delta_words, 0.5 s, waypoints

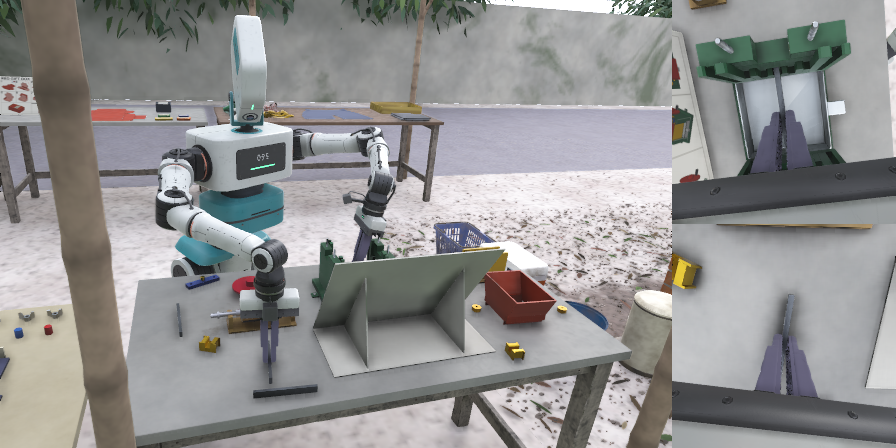R -118 722 942, 0 100 -1, 99 0 17, 7. L 97 654 1302, -20 98 -6, -29 0 96, 7. Base. Camera 748, 2 37 93, 100 -5 0

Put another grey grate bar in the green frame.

R right 11 up 70 away 43 cw 2 close 7 L down 1 open 15 B500500500
